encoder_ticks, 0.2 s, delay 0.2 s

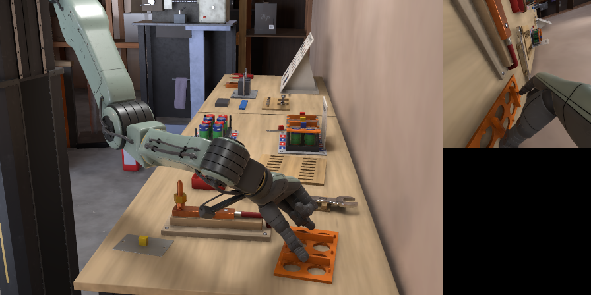R joints 29 35 63 52 -91 -135, 726 -156 35, 64 8 -77, -12 99 0, 77, tips 19 -9 149, 20 121 149, 8 52 90, -13 48 80. Torso joints 664. Base. Camera 916 -1054 513, -36 88 -31, 92 38 0
2378,2442,2766,2640,1011,508,77,19,-9,149,20,121,149,8,52,90,-13,48,80,664,0,0,2048

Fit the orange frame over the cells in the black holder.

2377,2446,2737,2640,1027,489,77,19,-9,149,19,122,150,8,52,90,-13,48,79,664,0,0,2048
